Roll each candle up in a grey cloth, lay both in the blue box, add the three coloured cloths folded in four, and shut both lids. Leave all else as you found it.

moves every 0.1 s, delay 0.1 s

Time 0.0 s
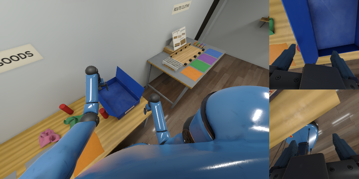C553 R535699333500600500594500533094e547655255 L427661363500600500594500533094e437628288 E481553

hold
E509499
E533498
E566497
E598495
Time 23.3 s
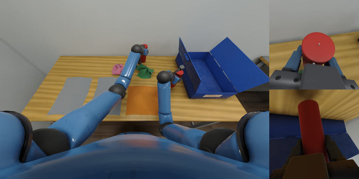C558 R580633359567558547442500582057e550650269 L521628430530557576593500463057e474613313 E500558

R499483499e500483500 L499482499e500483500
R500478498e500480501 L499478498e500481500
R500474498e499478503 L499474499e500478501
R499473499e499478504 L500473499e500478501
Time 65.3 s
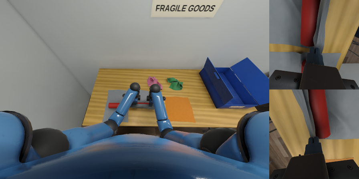C558 R536696328499599486507514599002e551652259 L500697331499599485493485401002e461648270 E500558

R501504511498500500500 L501503510498499500500
R501505510497500500500 L501504510498500500500
R501506510496500500500 L501506509497500500500
R501507509496500500500 L501506509496500500500
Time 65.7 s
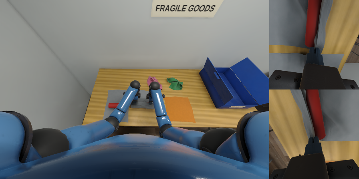C558 R536698333499598482506518598002e550651265 L500698335499599483494483402002e463646275 E500558

R500507509496500500500 L501506509496500500500
R500506509496500500500 L500507509496500500500
R501506509496500500500 L500507509496500501500
R501506509496500500500 L501506509496500501500
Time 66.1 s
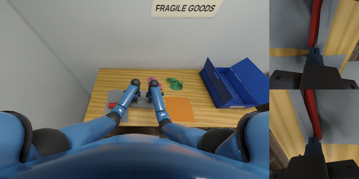C558 R536701337499597476506524597002e549649272 L501701339499597477494477403002e465642281 E500558

R501506509496500501500 L501505509496500500500
R501506509496500501500 L501505509496500500500
R500504507497500500500 L500504508497500500500
R500502505 L500503506
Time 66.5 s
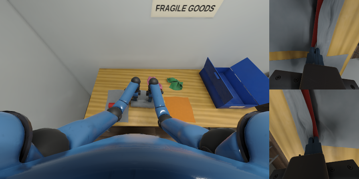C558 R537704341498595470506530595002e549646280 L501704343498596470494470405002e468638289 E500558

R500501502
L500499500500500500500
hold
hold
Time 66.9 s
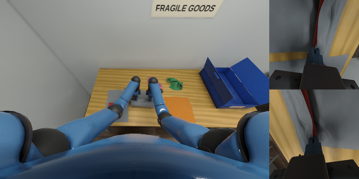C558 R537705343498595469506531595002e549645282 L501705345499595469494469405002e469636291 E500558

hold
R500501501 L500501502
R501502503 L500502503
R501503505 L500502505
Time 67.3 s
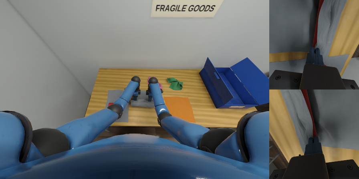C558 R537705343498595469506531595002e548645282 L501705345498595469494469405002e469636292 E500558

R501504506 L500503506
R501505506 L500503507500499501500
R500505506 L500504506
R500505506 L500505505
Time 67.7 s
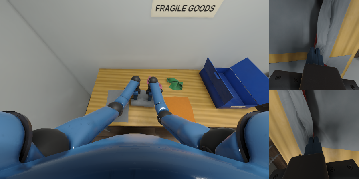C558 R537706346498595469506531595002e548643285 L501706348498595469494469405002e470633295 E500558

R500505505 L500505505
R501503504 L500504503
R501502503 L500504502
hold
